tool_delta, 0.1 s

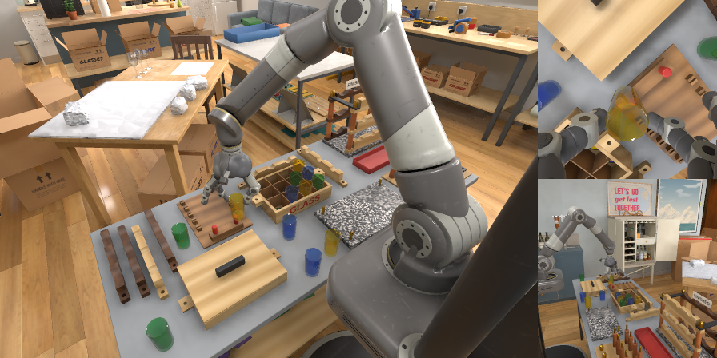R -122 622 704, -2 100 0, -98 -2 22, 41, tips 0 -34 176, 30 95 176, 0 30 178, -30 94 176. Base. Camera 784, -2 62 79, 100 3 0

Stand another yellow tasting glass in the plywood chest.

R446476497500499500485t500515496i500499500m500477493r500500500 B500500500
